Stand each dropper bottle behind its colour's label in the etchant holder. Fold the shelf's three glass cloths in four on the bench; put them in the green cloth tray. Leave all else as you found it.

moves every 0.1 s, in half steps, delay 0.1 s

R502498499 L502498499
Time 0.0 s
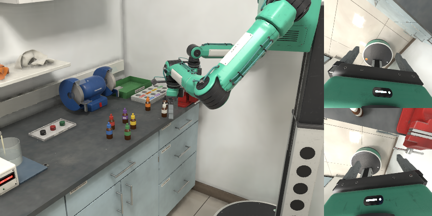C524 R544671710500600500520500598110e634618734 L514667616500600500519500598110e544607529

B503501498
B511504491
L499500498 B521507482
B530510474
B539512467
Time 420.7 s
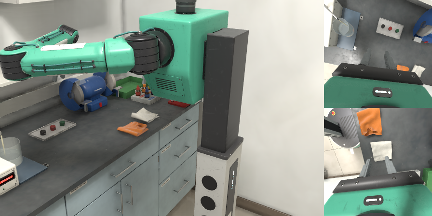C524 R480662701487597480416500554042e575578721 L381625616467593517545500590040e385579515

L411468471504498509503
L408468470506498509500
L411466471506498510500
L411468471504498511500
L410468469504498509500e503488480
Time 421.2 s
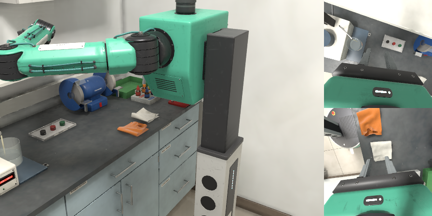C524 R480662701487597480416500554042e575578721 L356617608458589520543500590043e385575505

L411468471506498509500e501486487
Re493496503 L411468471506498510500e504490488
L411468471504498511500
L411466471504498511500
L411468471506500509500
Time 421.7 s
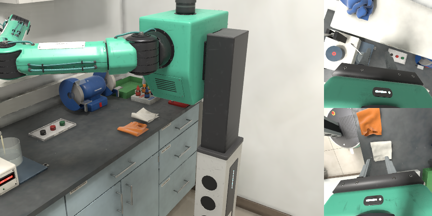C524 R480661701487597480416499554042e575577721 L330608600450584522541500591043e386572500

L414468472506500509503
L433474477504498509500
L457482483503498507500
L479488491
hold
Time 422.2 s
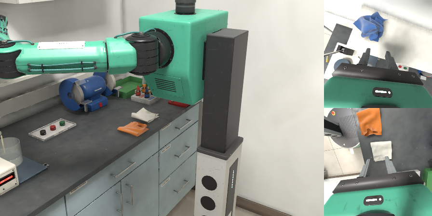C524 R480661701487597480416500554042e575577721 L310602593444579525541500591046e386572500

hold
hold
hold
hold
L493508503500504500495
L481518512501508502488e497504519
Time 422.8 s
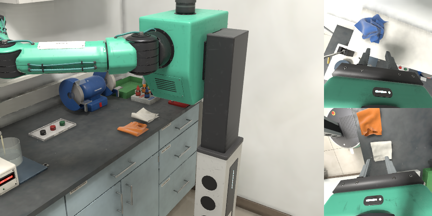C524 R480661701487597480416500554042e575577721 L309601593444579525541500591046e386571500

L471528518501510502500
L464532523501512502494
L462536524501514502500
L462536524503514503493
L462534524503514503500
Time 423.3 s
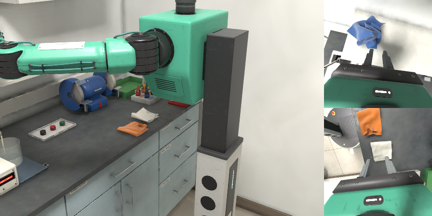C524 R480662701487597480416500554042e575577721 L300609599446578531550500587028e385575507

L463534521501514504497
L472526517501512502500
L483518511501508502500
L493506505
hold
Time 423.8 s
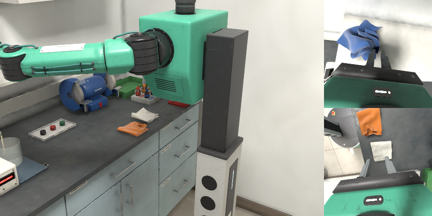C524 R480662701487597480416500554042e575577721 L291618605449577538560500580018e385580517

hold
hold
L500504494496498495495
L500510489494494490488
L502514488490490485500
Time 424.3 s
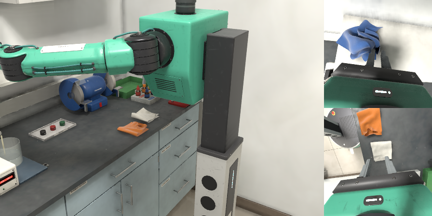C524 R480661701487597480416500554042e575577721 L290619604449578537559500580015e385580518

L503518486487490484495
L502516488490492487500
L501516491494494491500
L500514494
L499512496
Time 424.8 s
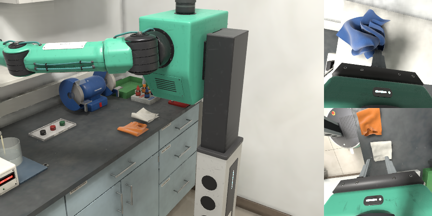C524 R480662701487597480416500554042e575577721 L290624602457586527553500585000e385578527

L497512499
L496512500
L497512499
L498510501
L497508499
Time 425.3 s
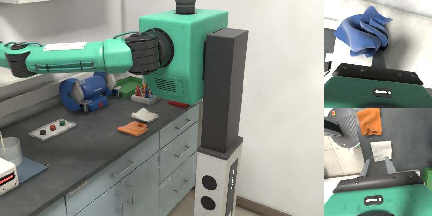C524 R480662701487597480416500554042e575577721 L289628602458587526553500585000e385580529

L499508498
hold
hold
L503504497
L507498495
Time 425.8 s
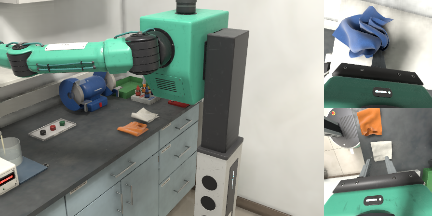C524 R481661701487597480416500554042e575577721 L288628602457586526553500585000e385581531

L511490496e498488494
L515482494e498488490
L517474493e498492490
L519476494
L517476493
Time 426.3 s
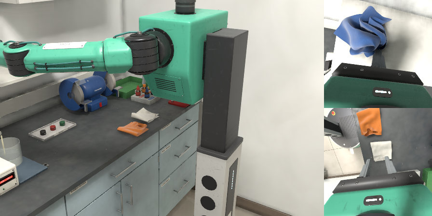C524 R480661701487597480416500554042e575577721 L291625602457586526553500585000e385578526

L517476495
L516480496
L511486496
hold
L503496497
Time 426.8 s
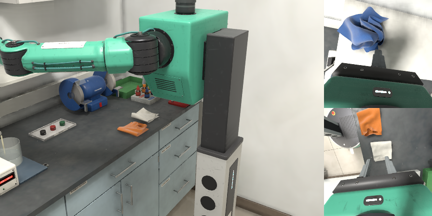C524 R480661701487597480416500554042e575577721 L294620601457586526553500585000e384577522

hold
hold
L497496503503502503510
L492496507506506509512
L487498511507510512500
L483498516510510513506
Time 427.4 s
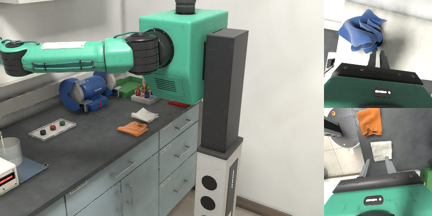C524 R480661701487597480416500554042e575577721 L293620603455585529555500584012e384577521

L483498516511510513500
L484502515510510513500
L487506511
L490510508
L492512507
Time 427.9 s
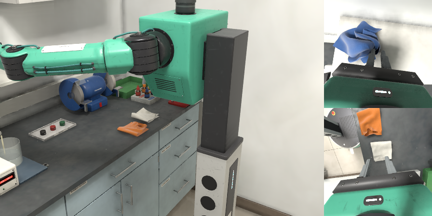C524 R480661701487597480416500554042e575577721 L288620607450577539561500579018e385580522

L493512505
L495510504
L498506501
hold
L501498497
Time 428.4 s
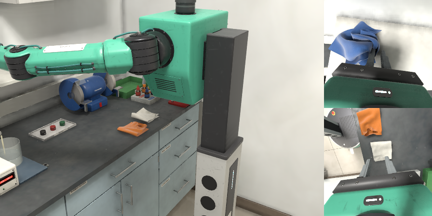C524 R480662701487597480416500554042e575577721 L286624609450577539561500579018e385582527

hold
hold
hold
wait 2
L505496496
hold
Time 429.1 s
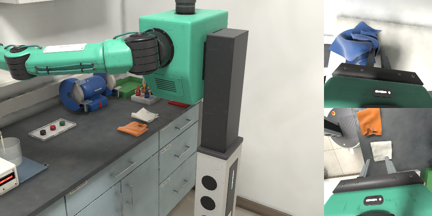C524 R480661701487597480416500554042e575577721 L286624609450577539561500579018e385582528

L503498497
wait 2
L499502498
L496506500
L494510500
L492512501501500502500
